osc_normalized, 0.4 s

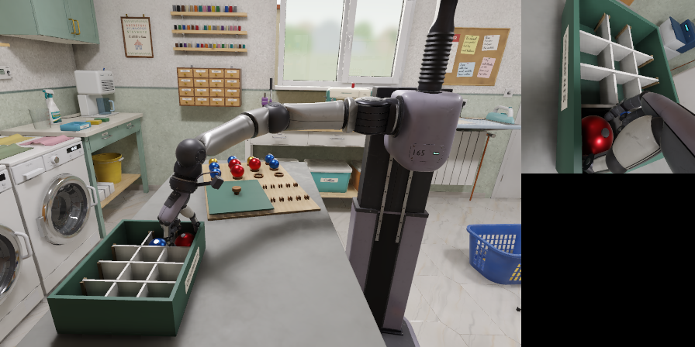R 410 -612 937, -20 20 -96, 76 -59 -28, 37, tips 13 4 105, 13 71 105, 5 37 58, -8 35 51. Base. Camera 969 -345 1315, -93 -14 -34, -16 99 2

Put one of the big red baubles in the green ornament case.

[-0.001, 0.000, 0.066, 0.000, 0.000, 0.000, -0.06, 0.000, 0.000, 0.000, -0.001, 0.008, 0.001, 0.000, 0.000, 0.000, 0.000, 0.000, 0.000, 0.000, 0.000, 0.000]
